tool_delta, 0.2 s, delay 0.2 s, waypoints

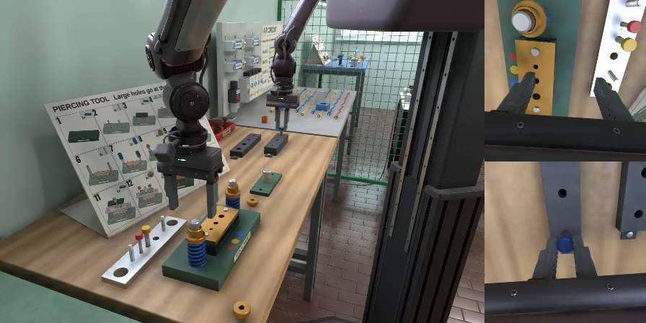R 145 363 1196, 0 100 0, -94 0 35, 19. L -95 334 569, 0 100 0, -93 0 36, 72. Base. Camera 427, 0 39 92, 100 0 0

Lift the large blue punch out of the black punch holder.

R500501499500501501482 L537574508500500499500 B500500500
